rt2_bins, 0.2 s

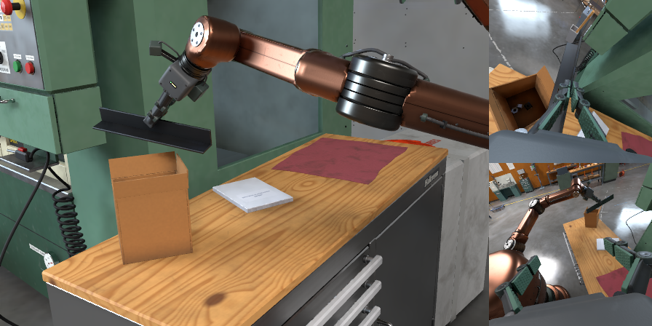R 508 -98 494, 2 88 -47, 100 -1 3, 138. L 827 555 276, 74 5 -67, 27 -93 23, 4. Camera -146 1268 539, 66 -68 -30, -73 -69 -4

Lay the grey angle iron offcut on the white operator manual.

0 128 128 128 128 128 128 0 125 91 121 143 135 115 255
